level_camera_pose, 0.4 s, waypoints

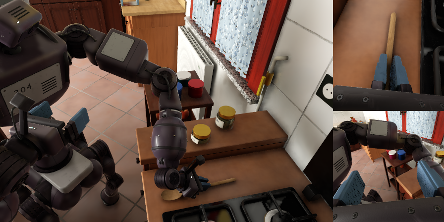R -241 346 392, 28 7 96, 96 -4 -28, 94. L 141 753 452, 80 57 21, 25 0 -97, 10. Camera 776, 0 65 76, 100 0 0
R440586348528507596596496472094 L535688363580557521525500403010

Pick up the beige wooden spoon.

L535687363580557521526500403000
